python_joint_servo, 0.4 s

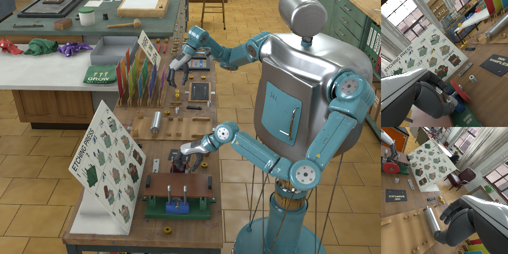R joints -11 55 44 136 65 -94 18, 344 -420 210, 0 0 -100, 100 0 0, 27, tips 14 26 124, 21 68 125, 4 68 125. L joints 48 15 -57 100 25 -68 30, 506 -29 80, 11 -12 -99, -82 55 -15, 23, tips 15 -28 124, 24 -66 125, 6 -66 125. Torso joints 350. Base. Camera 1021 957 949, -40 -75 -53, -88 47 0
right.servo_j([-0.200, 0.952, 0.764, 2.379, 1.139, -1.648, 0.322])
right.gripper.move(0.027)
right.move_thumb(0.014, 0.026, 0.124)
right.move_index(0.021, 0.068, 0.125)
right.move_middle(0.004, 0.068, 0.125)
left.servo_j([0.836, 0.257, -0.988, 1.738, 0.434, -1.184, 0.525])
left.gripper.move(0.023)
left.move_thumb(0.015, -0.028, 0.124)
left.move_index(0.024, -0.066, 0.125)
left.move_middle(0.006, -0.066, 0.125)
torso.move(0.350)
base.move(0.000, 0.000, 0.000)

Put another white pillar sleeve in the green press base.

right.servo_j([-0.200, 0.951, 0.764, 2.381, 1.139, -1.648, 0.323])
right.move_thumb(0.015, 0.026, 0.124)
right.move_index(0.021, 0.067, 0.125)
left.servo_j([0.939, 0.275, -0.912, 1.932, 0.537, -1.429, 0.571])
left.move_thumb(0.015, -0.027, 0.124)
